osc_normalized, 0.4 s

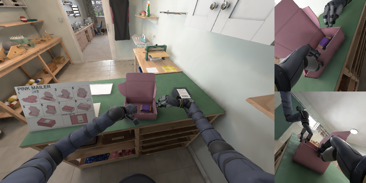R 556 -181 77, 13 81 -57, 6 57 82, 0, tips 14 42 124, 22 50 126, 4 56 127, -13 47 122, -28 49 109. L 501 2 52, 13 -8 -99, -84 52 -15, 0, tips 16 -40 124, 20 -58 126, 4 -51 125, -11 -44 118, -27 -50 108. Base. Head -3 42. Camera 132 -5 606, 74 -4 -67, -5 -100 0

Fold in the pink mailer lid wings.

[0.000, 0.000, -0.002, 0.000, 0.000, 0.000, 1.00, 0.000, 0.000, 0.000, -0.001, 0.006, 0.004, 0.000, 0.000, 0.000, 0.000, 0.000, 0.000, 0.000, 0.000, 0.000, 0.000, 0.000, 0.000, 0.000, 0.000, 0.000, 0.88, 0.004, 0.017, 0.002, 0.006, -0.021, 0.002, 0.000, -0.017, 0.000, 0.000, -0.015, 0.000, 0.000, -0.016, 0.000, 0.000, 0.000, 0.000, 0.000, 0.000]
